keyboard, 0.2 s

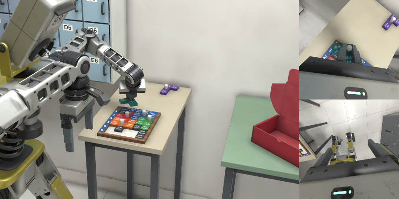R -178 599 952, 0 100 0, -29 0 -96, 110. L -70 823 1651, -10 76 64, 99 0 15, 16. Base. Camera 1709, 1 45 89, 100 -2 0

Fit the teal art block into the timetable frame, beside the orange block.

L> d5 s42 e8 x16
